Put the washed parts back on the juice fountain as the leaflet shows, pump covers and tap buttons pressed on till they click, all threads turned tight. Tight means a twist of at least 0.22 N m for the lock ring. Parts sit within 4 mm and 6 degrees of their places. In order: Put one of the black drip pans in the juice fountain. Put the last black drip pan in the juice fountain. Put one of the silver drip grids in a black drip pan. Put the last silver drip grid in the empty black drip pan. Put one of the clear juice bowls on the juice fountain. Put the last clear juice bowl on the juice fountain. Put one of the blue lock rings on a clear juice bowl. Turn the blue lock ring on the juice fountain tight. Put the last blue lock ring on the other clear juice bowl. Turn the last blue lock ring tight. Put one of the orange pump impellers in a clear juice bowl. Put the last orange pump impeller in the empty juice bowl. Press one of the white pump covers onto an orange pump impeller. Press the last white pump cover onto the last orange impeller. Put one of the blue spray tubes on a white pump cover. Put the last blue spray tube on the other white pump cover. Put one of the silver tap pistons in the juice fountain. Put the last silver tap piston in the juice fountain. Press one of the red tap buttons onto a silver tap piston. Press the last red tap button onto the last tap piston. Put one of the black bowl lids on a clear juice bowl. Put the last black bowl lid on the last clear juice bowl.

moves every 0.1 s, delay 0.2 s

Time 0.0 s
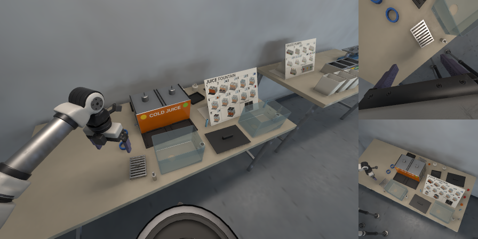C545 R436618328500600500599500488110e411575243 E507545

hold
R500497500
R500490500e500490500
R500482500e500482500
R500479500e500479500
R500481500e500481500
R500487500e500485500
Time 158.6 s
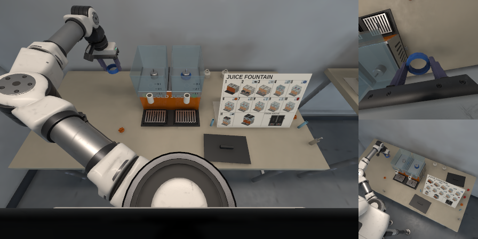C558 R419613393499599510400499497055e424554297 E500558

R540472514500480500500
R545478515500478500500
R546482514500478500500
R546486514500478500500
R545492515500478500500
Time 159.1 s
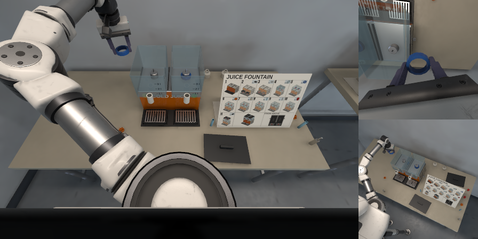C558 R438594399496600509406500465055e433543304 E500558

R539504512500481500500
R530515509500486500500
R520524506500490500500
R512529504500494500500
R506532502501497500500
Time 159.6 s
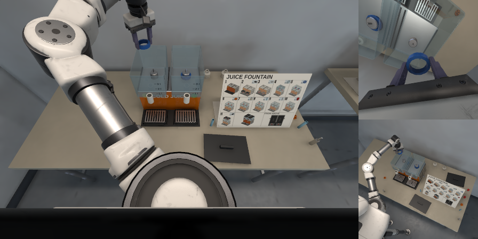C558 R460593406493600507425499434055e445541314 E500558

R503532501
R501532500
R500532500
R500529500
R500523500
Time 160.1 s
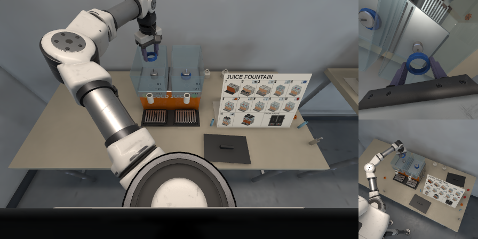C558 R464610407492599507429500429055e444548316 E500558

R500513500
R500504500
R500500500
hold
R500501500
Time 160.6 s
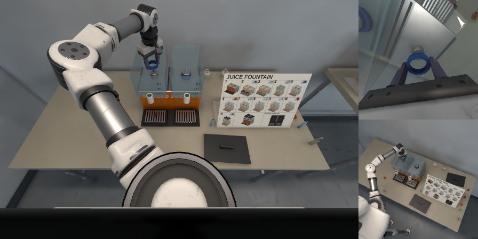C558 R463620407492599507429500429055e443552317 E500558

R500507500499500500500
R500514499
R500519500
R499519500
R500514500
R500509500
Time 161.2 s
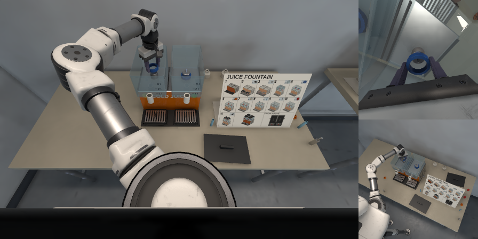C558 R464626407492600506429499429055e443555318 E500558

R500508500
R500509500
R500507500
hold
hold
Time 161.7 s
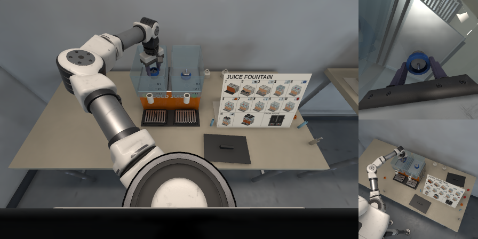C558 R463632407492600506429499429055e442558319 E500558

R500507500
R500514500
R500511500
hold
hold
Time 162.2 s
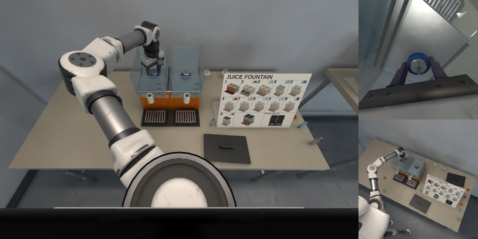C558 R464635407492600506429499429055e442559319 E500558

R500502501500522500500
R500501501500544500500
R500500501500553500500
R500500501500554500500
R500500501500554500500
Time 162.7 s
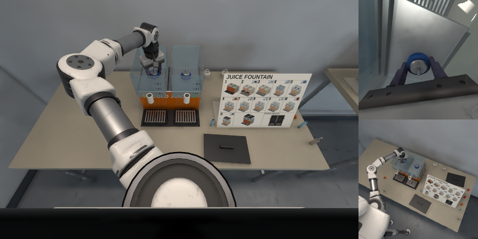C558 R463635407495600508411499455055e440560318 E500558

R500500501499554500500
R500500501499554500500
R501500501500554500500
R501500500500554500500
R501500500500555500500
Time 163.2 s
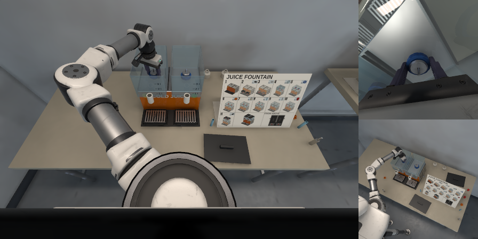C558 R463636407504600509414499552055e438565316 E500558

R501500500500554500500
R501500500500553500500
R501500500500554501500
R501500500500554501500
R501500500500554501500
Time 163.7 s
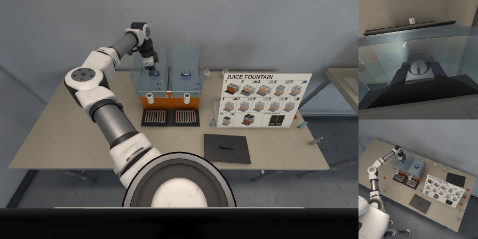C558 R463636407510600501499499600055e440569318 E500558

R500500499500554501500
R500500499500554501500
R500500499500553501500
R500500499500553501500
R500500499500550501500
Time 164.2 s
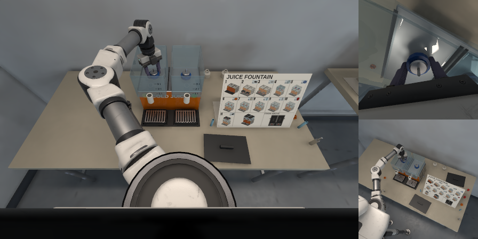C558 R463636407506600492584499553055e446571323 E500558

R500500499500531500500
R500500499500511500500
hold
hold
R500500499500500501514
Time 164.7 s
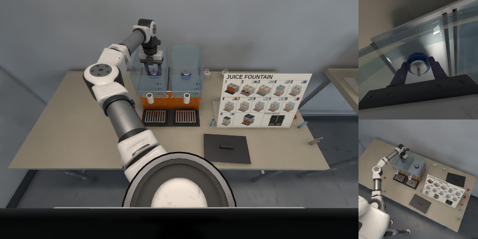C558 R463636407500600490599499489055e448571324 E500558

hold
hold
hold
hold
hold
R500499500500496500500
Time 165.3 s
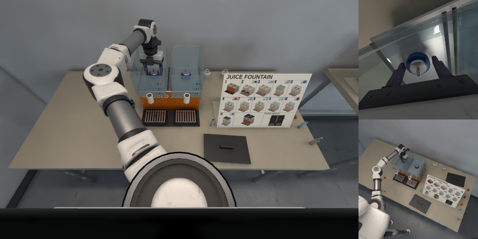C558 R464636407499599490599500488069e448571324 E500558

R500497500500475500500
R500495501500453500500
R500496501500444500500
R500498500500442500500
R500500500500442500500
